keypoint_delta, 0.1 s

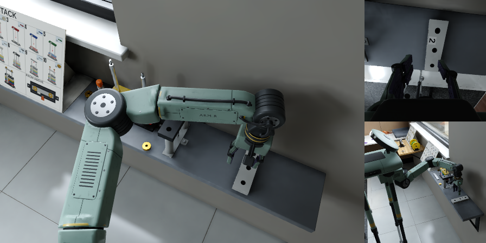R 199 714 356, -1 100 0, 94 1 -35, 60. Base. Camera 806, 2 83 56, 100 -2 0

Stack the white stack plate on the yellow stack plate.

R520513497506501507501499496 B500500500
